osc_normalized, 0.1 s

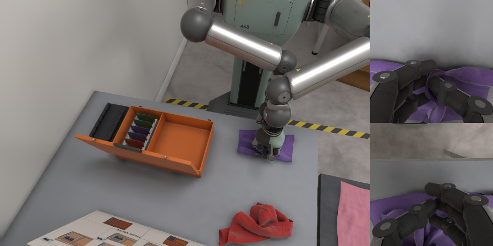R 454 112 42, 0 4 -100, -8 100 4, 0, tips 0 -2 142, 23 1 144, 0 10 147, -23 2 144. L 562 114 40, -1 2 -100, 5 -100 -2, 0, tips 0 5 142, 23 -3 144, 0 -12 147, -23 -4 144. Base. Camera 1040 26 896, -51 -23 -83, -29 95 -9

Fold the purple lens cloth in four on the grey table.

[0.003, 0.000, 0.011, 0.000, 0.000, 0.000, 0.99, 0.000, 0.007, -0.005, 0.000, 0.000, 0.000, 0.000, 0.000, 0.000, 0.000, -0.010, 0.000, -0.004, -0.001, 0.010, 0.000, 0.000, 0.000, 1.00, 0.000, 0.000, 0.000, 0.000, 0.000, 0.000, 0.000, 0.000, 0.000, 0.000, 0.000, 0.000, 0.000, 0.000, 0.000]
